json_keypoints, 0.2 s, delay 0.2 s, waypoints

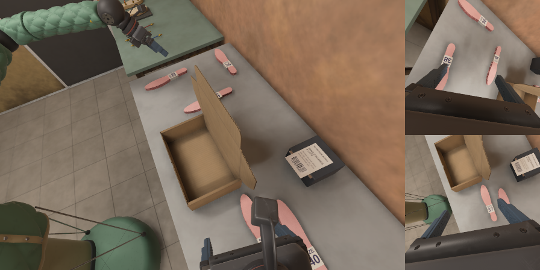R 754 -77 284, -2 47 -88, 100 3 0, 110. L 635 656 191, 54 -8 -84, 37 -87 32, 110. Base. Camera 731 -95 658, -1 54 -84, 97 -20 -13
{"right": {"points": [756.2, -133.0, 390.3, 688.8, -78.9, 284.6, 818.7, -74.6, 284.0]}, "left": {"points": [570.2, 665.9, 291.7, 659.3, 599.3, 212.6, 611.6, 712.6, 170.4]}, "base": [0.0, 0.0, 0.000]}

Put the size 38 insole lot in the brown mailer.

{"right": {"points": [756.2, -133.2, 390.1, 688.8, -79.1, 284.4, 818.7, -74.7, 283.8]}, "left": {"points": [561.1, 672.9, 290.7, 647.9, 616.2, 202.0, 605.2, 736.7, 178.4]}, "base": [-0.3, 0.1, 0.001]}
